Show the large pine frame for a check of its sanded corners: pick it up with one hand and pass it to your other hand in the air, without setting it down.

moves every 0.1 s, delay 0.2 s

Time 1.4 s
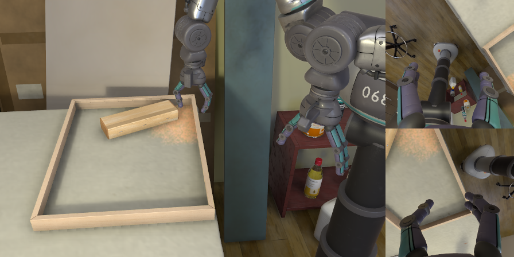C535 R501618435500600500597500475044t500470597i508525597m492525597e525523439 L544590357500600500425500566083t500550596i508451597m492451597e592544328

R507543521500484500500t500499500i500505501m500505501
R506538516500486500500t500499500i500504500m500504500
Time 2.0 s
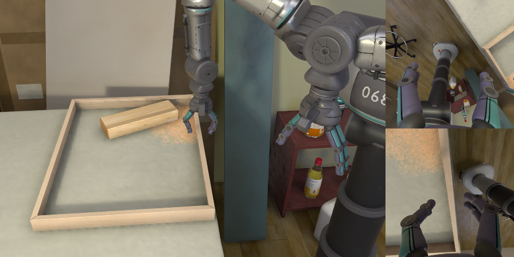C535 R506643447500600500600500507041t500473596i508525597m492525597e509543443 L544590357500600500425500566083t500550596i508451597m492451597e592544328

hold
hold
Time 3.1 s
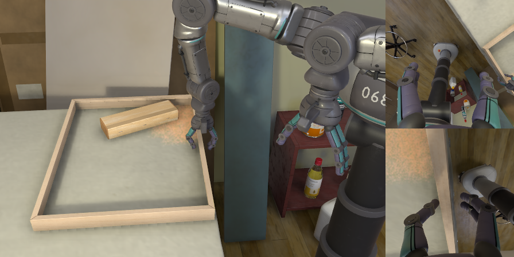C535 R507655448500600500600500508029t500480596i508519597m492519597e502558438 L544590357500600500425500566083t500550596i508451597m492451597e592544328

Rt500505500i500495500m500495500
Rt500505500i500495500m500495500
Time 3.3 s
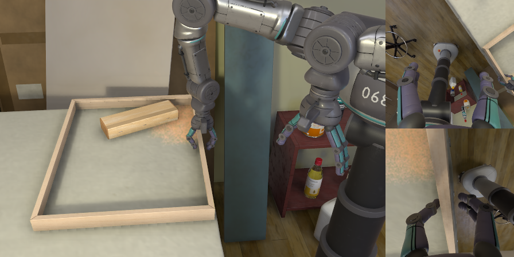C535 R507655448500600500600500508023t500483596i508517597m492517597e502558438 L544590357500600500425500566083t500550596i508451597m492451597e592544329

Rt500505500i500495500m500495500
Rt500505500i500495500m500495500
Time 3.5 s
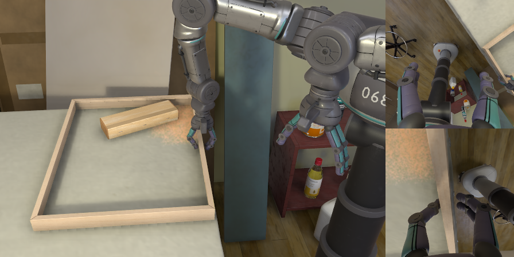C535 R507655448500600500600500508017t500486596i508514597m492514597e502558438 L544590357500600500425500566083t500550596i508451597m492451597e592544329

Rt500505500i500495500m500495500
Ri500495500m500495500
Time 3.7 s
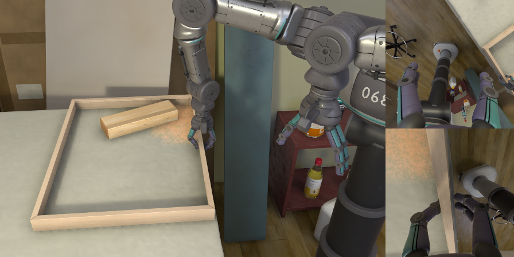C535 R507655448500600500600500508011t500489596i508511597m492511597e502558438 L544590357500600500425500566083t500550596i508451597m492451597e592544329

Rt500500499i500495500m500495500
Rt500501499i500498500m500498500
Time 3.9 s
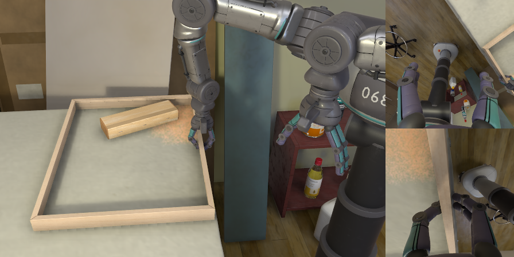C535 R507655448500600500600500508007t500490597i508508597m492508597e502558438 L544590357500600500425500566083t500550596i508451597m492451597e592544329

Rt500516492i500490495m500490495
Rt500528481i500481488m500481488
R500498500t500533470i500475481m500474481 Lt500498500i500502500m500502500
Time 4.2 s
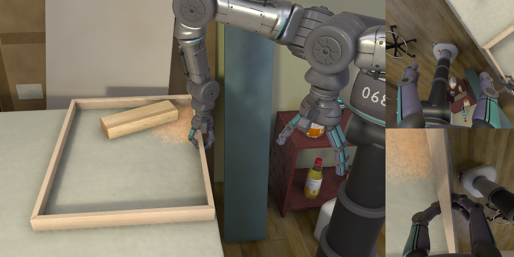C535 R507655448500600500600500508006t500490596i508507597m492507597e502558438 L544590357500600500425500566083t500550596i508451597m492451597e592544329

R501487500500500504500t500531471i500475481 L499501496500499501500t500495500i500505500m500505500
R501473499499500509500t500530472i500474481 L496502492501497501500t500492500i500508500m500508500
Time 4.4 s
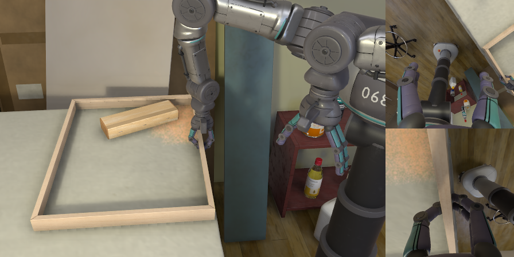C535 R507655448500600500600500508003t500493596i508506596m492506596e502558438 L544590357500600500425500566083t500550596i508451597m492451597e592544329

R501462499499500513500 L495503490502496501500t500490500i500510500m500510500
R501456499499499515500i500475482 L495503489502496502500t500489500i500511500m500511500
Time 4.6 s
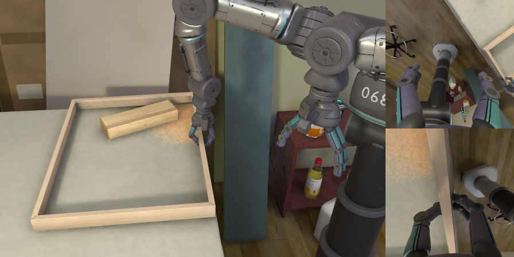C535 R507652448496600500600504508002t500493595i508506596m492506596e503556437 L544591356499600500424499565081t500547596i508454597m492454597e592544328

R499452495499496513500 L494504488501496502500t500492500i500511500m500511500
R496452489499492509500e527455489 L493504488501495502500t500493500i500511500m500511500
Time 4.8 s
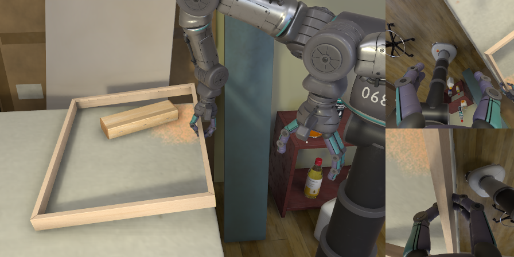C535 R507643447486599499599514508003t500492596i508506596m492506596e504550433 L542591354498600502422498563068t500540596i508461597m492461597e592545327

R493461481499488505500 L493505487502495503500t500495500i500504500m500504500
R490471477499484502500e525471490 L493505487502494503500t500495500i500504500m500504500
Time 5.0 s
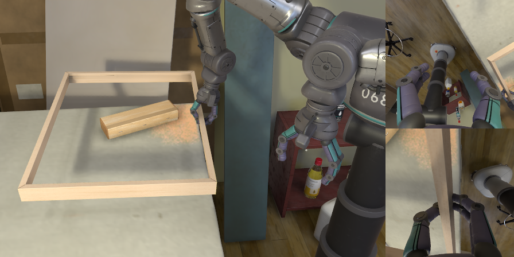C535 R506633446478598498597522512002t500493595i508506596m492506596e508541429 L541592352497600502420496560057t500535596i508467597m492467597e592546327

R489479475500482501500e519481486 L492506487502494503500t500496500i500500499m500500499
R489486474500482501500e514488490 L492506487502494503500t500494500i500509499m500509499
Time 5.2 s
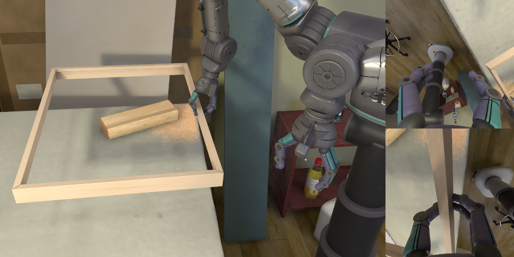C535 R504625441477597495595524521003t500493595i508506596m492506596e514532427 L539593349494600504418493557050t500532596i508471597m492471597e593547326

R489490473500482501500e511492496 L493506487502494503500t500502500i500501500m500501500
R489492474499482502500e508495493 L494506489501494503500t500500499i500501500m500501500
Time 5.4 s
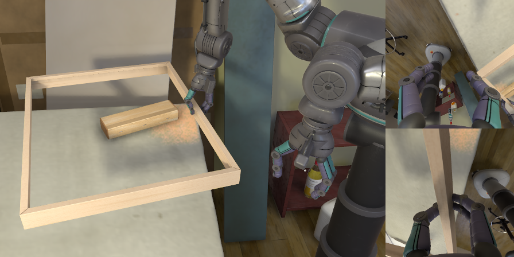C535 R502621436478597492591523534003t500493595i508506596m492506596e519527424 L537595346492600505416491553047t500530596i508472597m492472597e593548325

R489494474499482502500e504499486 L495507490501493503500t500496499i500502500m500502500
R489495474499482501500e502501484 L495507490502493504500t500480496i500513498m500513498
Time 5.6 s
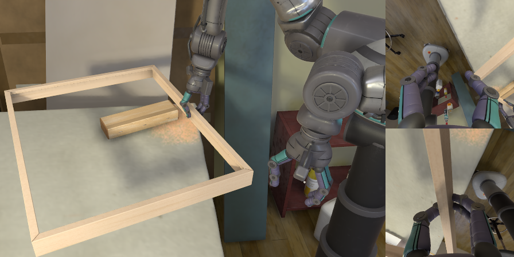C535 R500620430480597489585523546003t500493595i508506596m492506596e521525423 L536596343490599506414488549043t500529597i508475597m492475597e593550324

R489496473499482501500e502502485 L495507490502494504500t500499500i500499500m500499500
R489496474499482501500 L495507492501494503500
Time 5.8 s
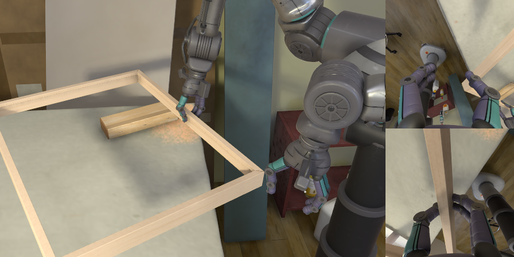C535 R497619424481597486578524558003t500493595i508506596m492506596e522525420 L534598341487599507411485544040t500527596i508475596m492475596e593551323

R488496474499482501500 L496506494501494503500
R488497474499482501500 L497506494501495503500
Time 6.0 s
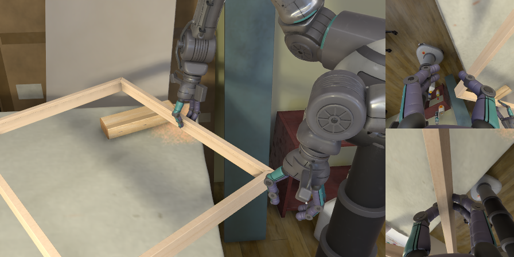C535 R495619418483597484570523568003t500493595i508506596m492506596e522526416 L533599339484598507410482540030t500521595i508479596m492479596e594552322

R489498474499482501500 L498506495501495503500t500501500
R489498474499482501500 L498506496501495503500
